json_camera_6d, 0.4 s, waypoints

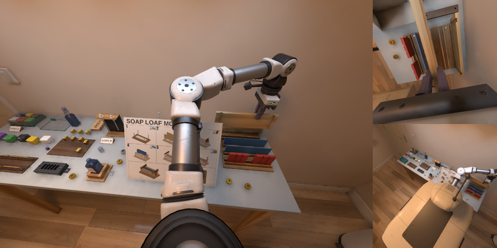R 329 -40 605, -1 73 68, 9 -68 73, 13. Base. Camera 1486, 0 -73 -68
{"arm": {"position": [0.329, -0.040, 0.605], "rotation": [-0.996, -0.067, 0.059, 0.089, -0.679, 0.728], "gripper": 0.013}, "base": [0.000, 0.000, 0.000]}

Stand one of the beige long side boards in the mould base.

{"arm": {"position": [0.176, -0.088, 0.652], "rotation": [-0.996, -0.071, 0.054, 0.088, -0.678, 0.729], "gripper": 0.000}, "base": [0.000, 0.000, 0.000]}
